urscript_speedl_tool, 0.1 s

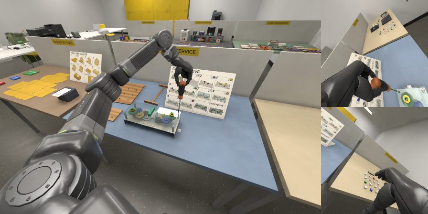R 565 368 -19, 24 91 35, 51 -42 75, 96, tips 15 -12 123, 21 106 124, 4 106 125, -13 107 122, -28 104 102. L 107 299 540, -1 100 1, -100 -1 -3, 12, tips 17 -25 125, 16 -60 125, 7 -45 62, -11 -43 56, -22 -42 51. Base. Head 37 38. Camera 590, -2 64 77, 100 3 0

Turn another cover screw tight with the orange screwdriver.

speedl(in_tool([0.000, 0.000, 0.000, 0.00, 0.00, 0.00]), a=5) # right
rq_move(0) # right
set_thumb([0.000, 0.000, 0.000]) # right
set_index([0.000, 0.000, 0.000]) # right
set_middle([0.000, 0.000, 0.000]) # right
set_ring([0.000, 0.000, 0.000]) # right
set_little([0.000, 0.000, 0.000]) # right
speedl(in_tool([-0.004, 0.003, -0.009, -0.03, -0.02, -0.38]), a=5) # left
rq_move(255) # left
set_thumb([0.000, 0.000, 0.000]) # left
set_index([0.000, 0.000, 0.000]) # left
set_middle([0.000, 0.000, 0.000]) # left
set_ring([0.000, 0.000, 0.000]) # left
set_little([0.000, 0.000, 0.000]) # left
set_base([0.000, 0.000, 0.00])
set_head([0.00, 0.00])
